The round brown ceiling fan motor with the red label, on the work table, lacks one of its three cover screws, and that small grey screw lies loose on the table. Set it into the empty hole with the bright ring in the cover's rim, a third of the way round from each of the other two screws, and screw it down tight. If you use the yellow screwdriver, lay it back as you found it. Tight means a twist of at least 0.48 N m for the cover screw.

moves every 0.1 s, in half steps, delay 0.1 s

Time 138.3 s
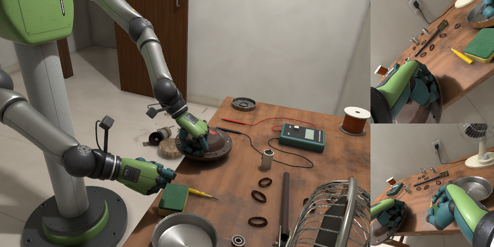C530 R495623407554550568579497439005t518533607i518561608m506544574r490540566l478539559e382575431 L514639444507600496411508544005t518469606i519441608m506457567r490460560l478460554e464564534

L498500501500446500500m500499505r500499503
L498500501502468499500m500499504r500500502l500500502
L498498499502488499500r500500502
Lr500500502
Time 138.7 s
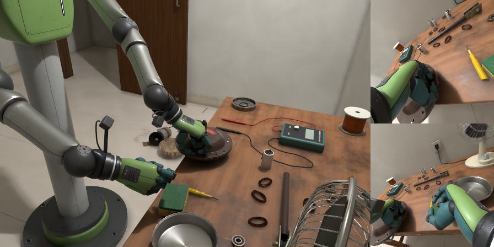C530 R495623407554550568579497439005t518533607i518561608m506544574r490540566l478539559e382575431 L514638444509600499401509508008t517469606i518436608m506457573r490460564l478460557e453560520

L500500500l501501502
Lt500497500i500503500
L500500500500498500500t500495500i501506500
L500500500
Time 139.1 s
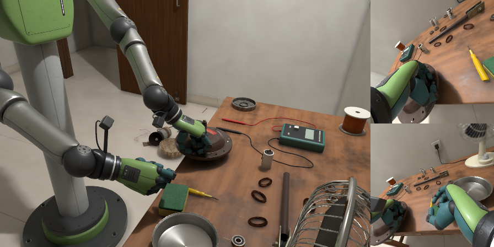C530 R495623407554550568579497439005t518533607i518561608m506544574r490540566l478539559e382575431 L514638444509600500401509506006t517468606i518438608m506457574r490460566l479461560e452560519

L500500500500496500500i501506499
L501502502500500500500i500506500
L502500499499518498500t500504500i500505500
L502500499500536500500t500503500e558518564
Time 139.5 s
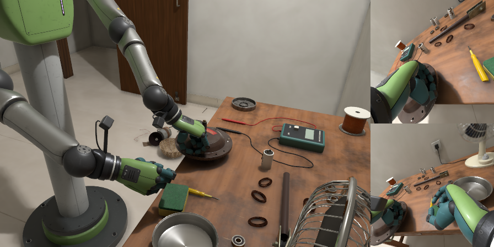C530 R495623407554550568579497439005t518533607i518561608m506544574r490540566l478539559e382575431 L514638444509600499401509510000t517466607i519446609m506457574r490460566l479461560e454561521

L501500502500546500500t501497498i501503497m500500499r500500499l500500499
L500500500500556500500t501495498i501503497m500500498r500500498l500500498
L500502500500568500500t501495498i501504497m500500497r500500497l500500497
L499500498500574500500t500495498i501505497m500500497r500500497
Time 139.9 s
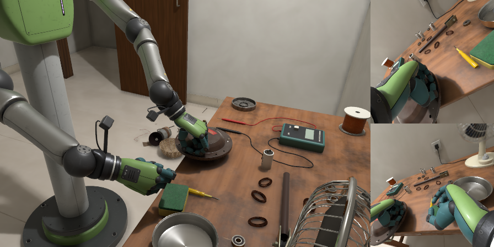C530 R495623407554550568579497439005t518533607i518561608m506544574r490540566l478539559e382575431 L514638444508600496411509544000t518465606i519446608m506456572r490460565l479461558e463563532

L499500498501574502500t500495498i501506497m500500497r500500497l500500498
L499500498500556500500t500497499i501503498m500500499r500500499e522486519
L499500498498528501500t500501500i500501500m500500502r500500502l500500501
L500500500498492501500i500499500m500500502r500500502
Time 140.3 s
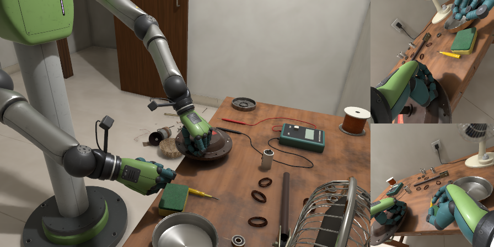C530 R495623407554550568579497439005t518533607i518561608m506544574r490540566l478539559e382575431 L514638444506600494439509579000t519465606i519445608m506456570r491460562l479461556e470562541

L501500502500460500500t500503500i500498500
L501500502500438500500t500503500i500497500
L498500499498428501500t500505500i499494500m500500501r500500501
L498500501500426500500t499496501i500505500m500500503r499500502l500500502
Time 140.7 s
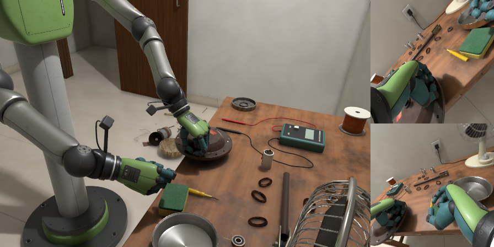C530 R495623407554550568579497439005t518533607i518561608m506544574r490540566l478539559e382575431 L514639444507600495417508556003t518467606i519443608m506456571r491460564l479461558e467563539

L498500501500432500500t499496501i500505500
L499500498499440498500
L500500500501456498500i500501499r500500501
L498500501502476499500t501498497i501504497m500500499r500500499
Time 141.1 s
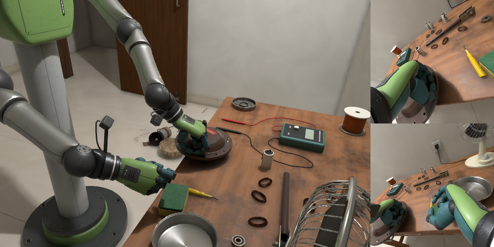C530 R495623407554550568579497439005t518533607i518561608m506544574r490540566l478539559e382575431 L514638444509600498401509512000t517465607i519446609m506457574r490460566l478461559e456562524

L499502502m500500498r500500498l501500498
L499502502502496499500t501497498i501506498m500500497r500500497
L500500500502508499500t501496498m500500497r500500497l501500497
L499500498500528500500t500495498i501507497m500500497r500500497
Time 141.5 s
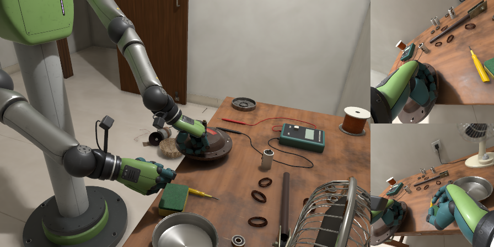C530 R495623407554550568579497439005t518533607i518561608m506544574r490540566l478539559e382575431 L514638444509600500401509505000t518465606i519446608m506457572r490460564l479461558e451559517

L500502500500542500500t500494497i501507496m500500497l500499498e561520572
L500502500500548500500m500500497r500499498l500499498e555510565
L500500500500560500500t500493496i501508495m500500497r500499498
L500500500500572500500i501509495r500499498l500499498
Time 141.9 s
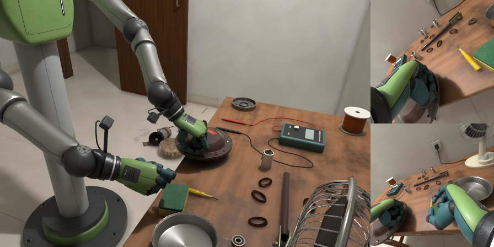C530 R495623407554550568579497439005t518533607i518561608m506544574r490540566l478539559e382575431 L514638444509600497407509536000t518465606i519446609m506456568r490459561l479460555e461563530

L500500500501574502500t501492496i502509494m500499498r500499498
L500502500501570502500t501493497i502508495
L500500500498546501500t500497499i500503498m499500500r500500501
Lt500501500i498500500m500501501l500501501
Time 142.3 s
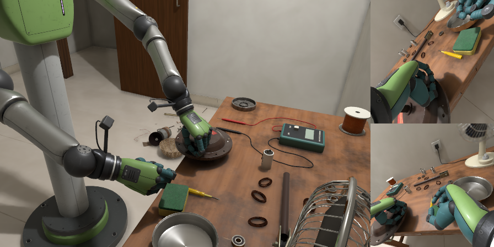C530 R495623407554550568579497439005t518533607i518561608m506544574r490540566l478539559e382575431 L514638444506600494437508577000t518465606i521446609m506456566r490459559l478459553e469562540

L498502501500480500500t500502500i499499500
L501502502500448500500t500503500i499498500e486506481
L498502501500432500500t500504500i499497500e475506466
L500500500499426498500t500504501m500500504r500501503l501500503e462502447
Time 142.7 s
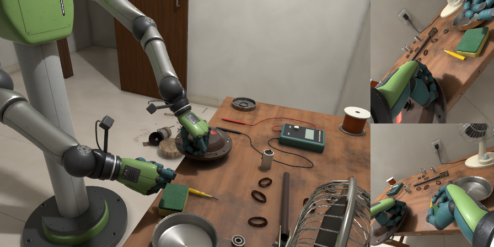C530 R495623407554550568579497439005t518533607i518561608m506544574r490540566l478539559e382575431 L514639444507600495418508557003t518468606i518444609m506457567r490459560l478460554e467563537

L498498499499428498500t499496500i500501499m500500508r500501506l501501505
L500498500500436500500
L500500500500444500500
L498500501502464499500t501500500l500500501
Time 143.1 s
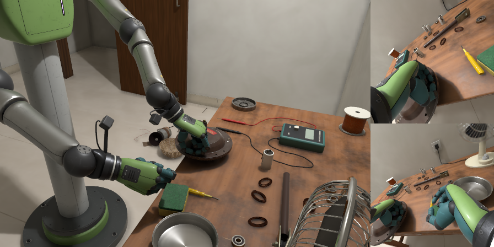C530 R495623407554550568579497439005t518533607i518561608m506544574r490540566l478539559e382575431 L514639444508600498401509512000t517465606i519444608m506457574r490460566l479461559e455561522

L498500501502484499500t501497498i501504498m500500499r500500499l500500499
Lm500500497r500500498l500500498
Li501504498r500500497
L502500499500516500500t501496499i501505498m500500497l500499498
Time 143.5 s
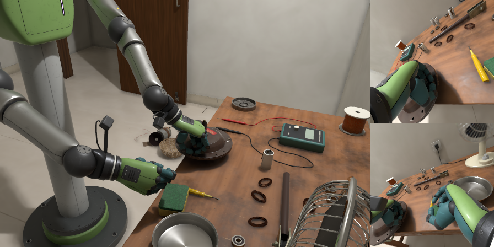C530 R495623407554550568579497439005t518533607i518561608m506544574r490540566l478539559e382575431 L514639444509600499400509505000t518465606i519445608m507457572r490460565l479461558e451559517

L502498499500534500500t501495498m500500497r500499498l500499498
L501500502500544500500t501494498i501506497m500500497r500499498
L500500500500554500500t500493497i501507496m500500497r500499497l500499498
L501500498500568500500t500492497l500499498e551504568
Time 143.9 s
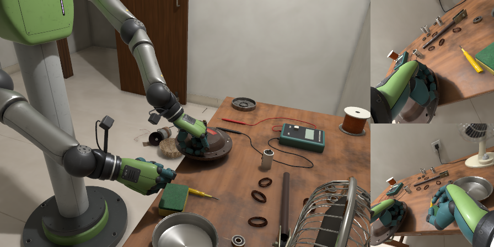C530 R495623407554550568579497439005t518533607i518561608m506544574r490540566l478539559e382575431 L514638444508600498405509530000t518465606i519445608m507457569r490459562l478460556e459563528

L501500498500574500500t500492496i501508495m500499498r500499498e547496559
L500500500500574500500t500491496i501509495m500499498r500499498l501500498e536490544
L500500500498562501500t500494498i501506497m500500499r500500499l500500499
L502500499498534501500t500499499i501501499m500501501r500501501l500500501
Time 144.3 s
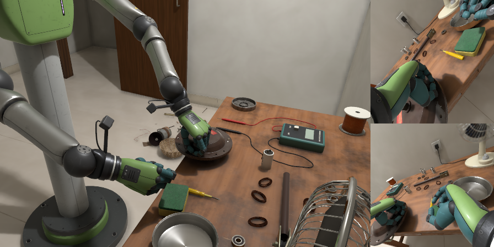C530 R495623407554550568579497439005t518533607i518561608m506544574r490540566l478539559e382575431 L514638443506600493437509577000t518464607i519445609m507456566r490458559l479459553e469562541

L500500500500500500500t500501500i500499500
L501502502500466500500t500502500i500498500r500500501l500500501
L501502502500442500500t500503501i500497500
L498500499500428500500t500504500i500497500
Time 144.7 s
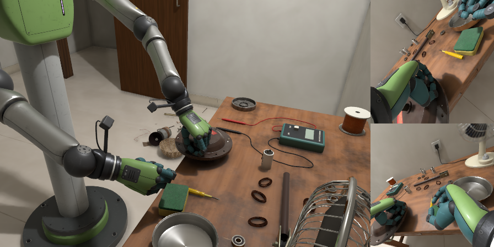C530 R495623407554550568579497439005t518533607i518561608m506544574r490540566l478539559e382575431 L514639444506600494427508568000t518466606i519444609m507457567r490459560l478459555e469563540

L498498499499426498500t500497500i500501499m500500507r500501506l501502505
L498500501499432498500t499495499i499501499
L498502501500440500500t499495500
L498500501500450500500t500501500i500501500
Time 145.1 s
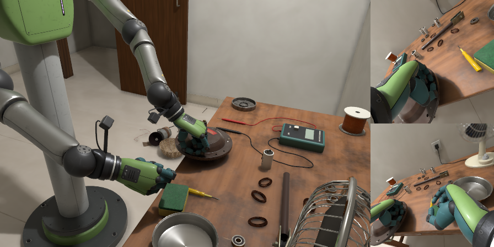C530 R495623407554550568579497439005t518533607i518561608m506544574r490540566l478539559e382575431 L514639444508600497403509523000t518465607i518443608m507457573r490460565l479461559e460564529

L500500500502472499500t501498498i501504498m500499500r500500499
L501500502502490499500t501498498m500500498r500500498l500499498
Lt501496498i501504498m500500497r500500497l500500498
L500500500500504500500t500496498m500500497l500500497
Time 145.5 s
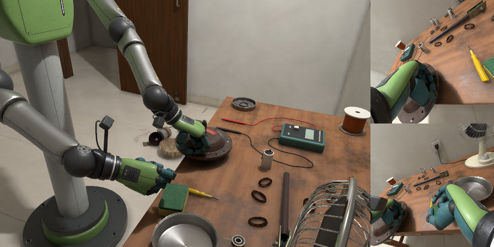C530 R495623407554550568579497439005t518533607i518561608m506544574r490540566l478539559e382575431 L514638444509600499401509505000t518465606i519445607m507457573r490460565l479461558e451560518

L501500498500522500500t500495498i500504498m500500497r500500497l500500498
L502500499500540500500t500494498i500505498m500500497l500499498e557518567
L502500499500548500500t501493497i501506497m500500497r500499498l500499498
L502500499500560500500r499499498
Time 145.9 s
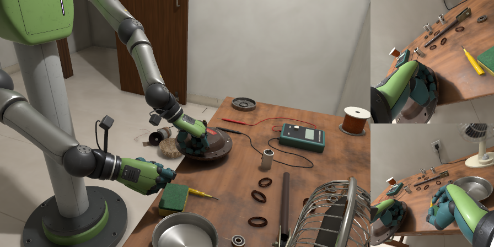C530 R495623407554550568579497439005t518533607i518561608m506544574r490540566l478539559e382575431 L514638444509600498404509525000t518465606i519445608m507456569r491460561l478460556e458562526

L502500499500570500500t501492496i502507496m500499498l500499498
L502500499500574500500t501491496i502508496m500499498r500499498
L499500498500570500500
L499500498498552501500t500496498i500504498m500501500e520486519
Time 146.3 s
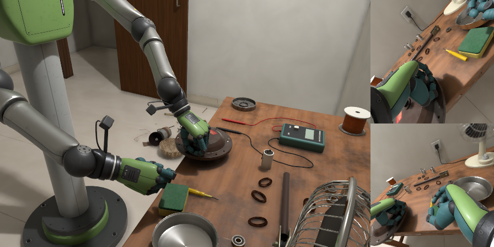C530 R495623407554550568579497439005t518533607i518561608m506544574r490540566l478539559e382575431 L514638444507600495428509569000t518464607i520445608m507456566r490458559l478459554e467564539

L499500498498524501500t500501500i499500500m500501501r500501501l500501501
L500502500500486500500t500502500i499499500
L501502502500452500500t499503500i499498500m500500501
L498500501500436500500i499497500
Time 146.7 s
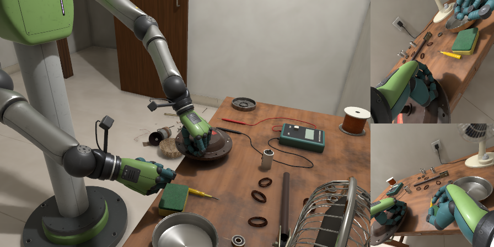C530 R495623407554550568579497439005t518533607i518561608m506544574r490540566l478539559e382575431 L514639444506600494432508573000t518465607i519445608m507456567r490459560l478460554e469562541

L498498501500428500500t500506501i499493500m500500502r500500502l500500501
L500500500499428498500t500504500m500500504l501500502
L500500500499434498500t500501500i499496500m500500505l500500503
L498500501500442500500m499500504r500500502
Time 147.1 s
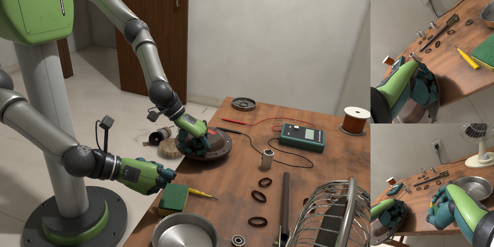C530 R495623407554550568579497439005t518533607i518561608m506544574r490540566l478539559e382575431 L514639444508600497405509530008t518470607i518438608m507457570r490459562l478460556e462564532

L498500501502458499500t500499500m499500503r500500502l500500502
Lr500500502
Lm500500501r500500502l501500501
Lr500500502l501500501
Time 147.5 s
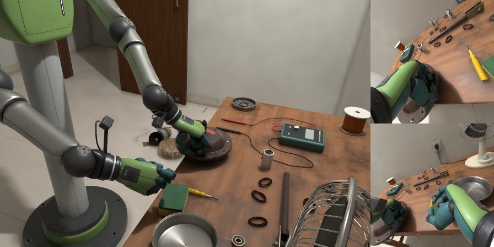C530 R495623407554550568579497439005t518533607i518561608m506544574r490540566l478539559e382575431 L514638444509600500401509506007t518469607i518437608m506457574r490459564l478460558e451560518

Lt500499500i500501500l501501501
L500500500500498500500t500495500i501505500r500500501
L501500502498496501500
Li501505500
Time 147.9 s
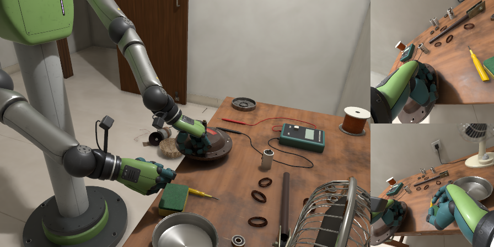C530 R495623407554550568579497439005t518533607i518561608m506544574r490540566l478539559e382575431 L514638444509600499401509505002t518465607i519441608m506457574r490460566l479461559e451560518

L501500502500498500500t500498500i500505500
L502500499500512500500t500503500i500505500
L502500499500532500500i500505500
L502500501500546500500t500500499i500502499e560516570
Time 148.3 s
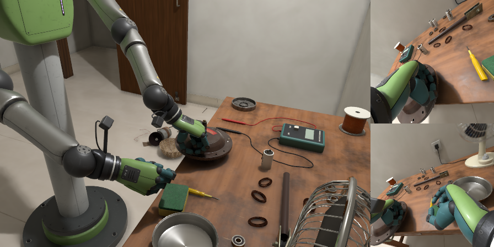C530 R495623407554550568579497439005t518533607i518561608m506544574r490540566l478539559e382575431 L514638444509600499401509512000t518466607i519445609m506457574r490460566l479461559e453561520

L500500500500556500500t500495498i501503497m500500499r500500499l500500499e558504569
L499500498500566500500i501503497m500500497r500500497l500500498e553500566
L500500500500574500500t500495498i501505497l500500498
L499500498501574502500i501506497m500500497r500500497l500500498
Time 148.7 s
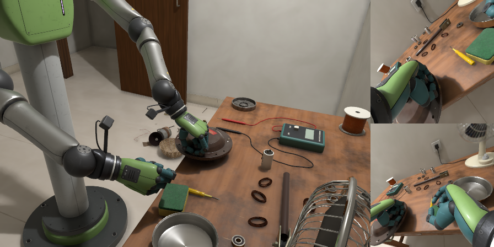C530 R495623407554550568579497439005t518533607i518561608m506544574r490540566l478539559e382575431 L514639444508600496416509553000t518465606i519445608m506457572r490460564l479461558e465563535

L499500498499562502500t500497499i500504498m500500499r500500499
L500498500498534501500t501500500i500501500m500500501r500500501l500500501
L500500500500500500500t500501500i500499500m500500502r500500502
L500502500500464500500t499502500i500499499
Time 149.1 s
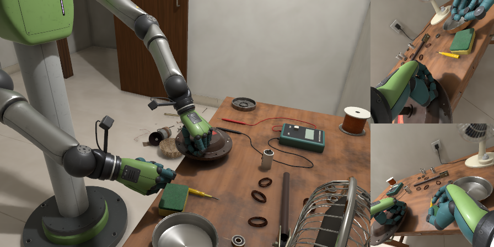C530 R495623407554550568579497439005t518533607i518561608m506544574r490540566l478539559e382575431 L514638444505600494438508578000t519465606i519445609m506457571r490460563l479461558e470562541

L501500502498440501500t499503500i500497499
L498500501498430501500t500505501i500494500e470504461
L500500500500426500500t500497500i500503500m500500502r500500502l500500502
L498498499499430498500
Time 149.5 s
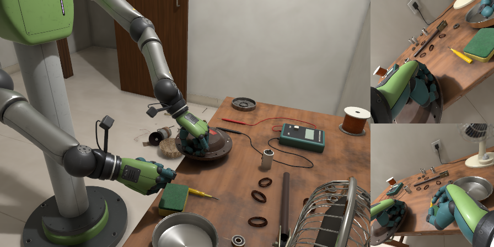C530 R495623407554550568579497439005t518533607i518561608m506544574r490540566l478539559e382575431 L514639444507600496408508539004t518468607i519441608m506457572r490460564l479461559e463563533

L498500499499436498500
L498500501502450499500t500501500i500501500
L498500501502474499500t501497498i501503498r500500499l500500499
L498500501502490499500m500500498r500500498l501500498
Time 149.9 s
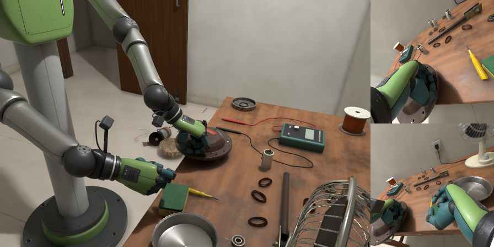C530 R495623407554550568579497439005t518533607i518561608m506544574r490540566l478539559e382575431 L514638444509600499401509507000t517465607i519445608m506457574r490460566l478461560e454561521

Lt500495498i501505497m500500497r500500497l501500497
L500500500500506500500m500500497r500500497
L502500499500526500500t500494498i501506497m500500497r500500497l500500498
L502500499500544500500t500494497i501507496m500500497l500499498
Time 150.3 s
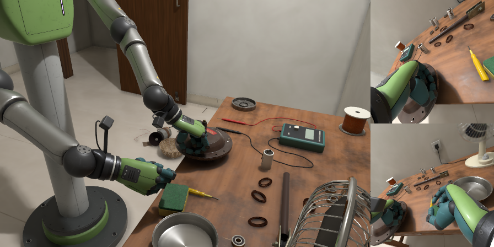C530 R495623407554550568579497439005t518533607i518561608m506544574r490540566l478539559e382575431 L514638444509600499401509509000t518465606i519445608m506457571r491460563l479461557e452560519

L502500499500552500500t501493497i501508496m500500497r499499498l500499498
L502500499500562500500t501492496i502509495m500500497r499499498l500499498e553504568
L502500499500574500500
L500500500500574500500t501490495i502510494m500499498r500499498l500499498
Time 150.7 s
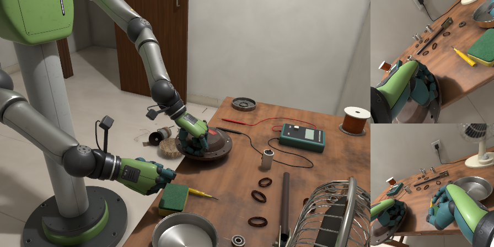C530 R495623407554550568579497439005t518533607i518561608m506544574r490540566l478539559e382575431 L514638444508600496414509550000t518465607i520446609m507457567r490459560l479460554e464563534

L499500498500566500500t501492496i500508495
L499500498498542501500t500498499i499503498m500500501r500500501l501500500
L498500499498512501500t500501500i499500500l500501501
L498500501500476500500t499502500i499499500
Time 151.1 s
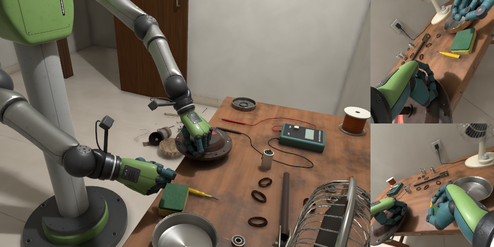C530 R495623407554550568579497439005t518533607i518561608m506544574r490540566l478539559e382575431 L514638444505600493439509579000t519465607i521446609m507456566r490459559l479459553e470562541

L501500502500448500500t500503500i500498500
L500500500498432501500t500504500i500497500e473504464
L500500500498426501500t500502500i499497499m500500506r500501505l501501505e463498444
L498498501500428500500t499495500i498505499m500500507r500501506e453494430
